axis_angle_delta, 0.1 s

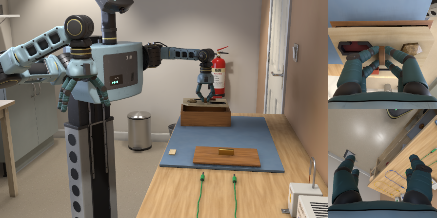R 363 -404 1134, 0 0 -100, 36 93 0, 112, tips 19 -66 131, 19 66 131, -19 66 131, -19 -66 131. L 209 499 960, 0 -1 -100, -83 -55 0, 7, tips 18 10 130, 19 -13 131, -19 -12 131, -19 11 130. Base. Camera 1220 -1093 1393, -61 75 -25, 78 63 -1

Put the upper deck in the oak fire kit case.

right position: 0.0 0.0 0.0; rotation: 1.00 -0.02 0.01 0.1
left position: 0.0 0.0 -1.3; rotation: 0.89 -0.13 0.44 0.1; gripper: 0.0; thumb: 0.0 -2.3 -1.3; index: 0.0 3.6 -2.4; middle: 0.0 3.5 -2.4; ring: 0.0 -3.3 -2.2
base: 0.0 0.0 0.0
